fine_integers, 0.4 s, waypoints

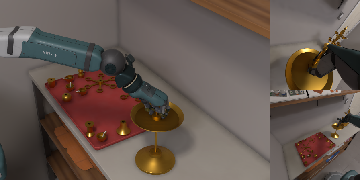R 569 -355 199, 25 15 -96, 52 -86 0, 14, tips 17 27 124, 15 66 125, 6 45 62. Base. Camera -29 -1129 930, 46 70 -55, 83 -55 0
56912,-35518,19894,-29188,-8127,-4386,1352,1672,2675,12388,1490,6559,12503,648,4495,6227,0,0,0

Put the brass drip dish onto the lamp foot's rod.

56916,-35514,11604,-29209,-8114,-4381,40,1830,4349,11901,1802,4874,11941,645,4498,6219,10,0,-1
